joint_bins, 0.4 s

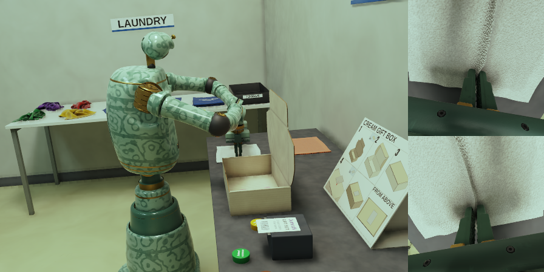R joints 75 24 -87 100 104 -108 24, 436 -75 19, 0 -1 -100, 100 -6 0, 6. L joints 86 28 -99 100 106 -92 8, 448 101 19, -1 0 -100, -100 6 1, 4. Torso joints 337. Base. Camera 269 -1857 638, 1 96 -27, 100 -3 -8

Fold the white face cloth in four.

144 129 132 130 150 119 126 0 145 131 130 137 147 118 139 0 128 128 128 128
